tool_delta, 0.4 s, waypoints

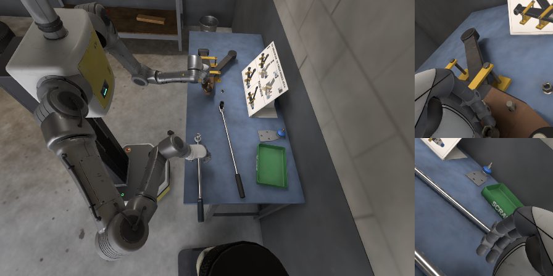R 11 879 389, 0 100 0, 97 0 25, 43, tips 14 21 134, 25 81 135, 7 80 136, -11 81 131. L 43 927 965, 1 100 -2, -44 -1 -90, 9, tips 16 -36 134, 25 -64 135, 6 -60 134, -11 -46 60. Base. Camera 1025, 6 87 50, 100 -7 0

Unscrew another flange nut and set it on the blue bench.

R500500501500500500501t500499500m500500500r500500500 L504499498502499393491t500485495i499506498m500503499r500500501 B500500500
